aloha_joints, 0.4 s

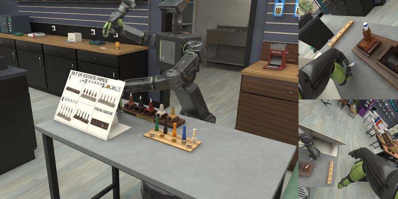R joints 113 35 -60 109 -94 114 -109, 408 -124 448, 0 0 -100, 100 0 0, 96, tips 15 -12 123, 21 106 124, 4 106 125, -13 107 122, -28 104 102. L joints 69 26 -84 69 107 -63 -55, 496 55 13, -13 3 -99, 2 100 3, 0, tips 18 -36 106, 19 -54 108, 7 -44 65, -10 -41 58, -22 -41 53. Torso joints 471. Base. Camera 1185 1418 642, -52 -78 -34, -83 55 1
[1.199, 0.450, -1.463, 1.212, 1.862, -1.102, -0.966, 0.00, 0.018, -0.036, 0.106, 0.019, -0.054, 0.108, 0.007, -0.044, 0.065, -0.010, -0.041, 0.058, -0.022, -0.041, 0.053, 1.976, 0.604, -1.053, 1.904, -1.644, 1.991, -1.909, 1.00, 0.015, -0.012, 0.123, 0.021, 0.106, 0.124, 0.004, 0.106, 0.125, -0.013, 0.107, 0.122, -0.028, 0.104, 0.102, 0.471, 0.000, 0.000, 0.000]

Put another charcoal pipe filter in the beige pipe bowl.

[1.229, 0.589, -1.440, 1.423, 1.802, -1.059, -0.946, 0.00, 0.018, -0.039, 0.104, 0.019, -0.051, 0.106, 0.007, -0.044, 0.065, -0.011, -0.042, 0.058, -0.021, -0.041, 0.052, 1.977, 0.603, -1.053, 1.905, -1.643, 1.992, -1.907, 1.00, 0.015, -0.012, 0.123, 0.021, 0.106, 0.124, 0.004, 0.106, 0.125, -0.013, 0.107, 0.122, -0.028, 0.104, 0.102, 0.471, 0.000, 0.000, 0.000]
